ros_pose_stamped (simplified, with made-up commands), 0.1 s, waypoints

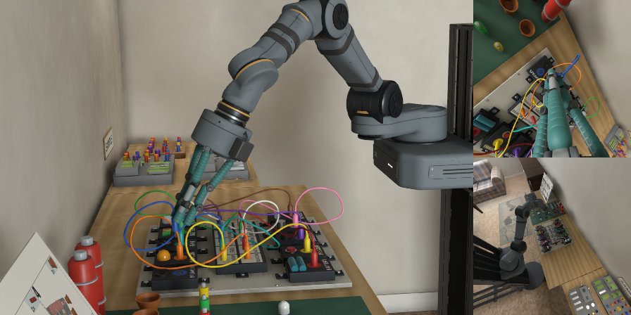R 636 408 142, 48 7 -87, 86 15 49, 15. Camera 596 1640 515, -5 -98 -21, -100 6 -3
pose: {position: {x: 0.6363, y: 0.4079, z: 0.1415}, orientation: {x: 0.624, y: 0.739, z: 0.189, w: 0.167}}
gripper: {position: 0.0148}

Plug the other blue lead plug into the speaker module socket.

pose: {position: {x: 0.6359, y: 0.4106, z: 0.0929}, orientation: {x: 0.622, y: 0.739, z: 0.194, w: 0.168}}
gripper: {position: 0.0000}
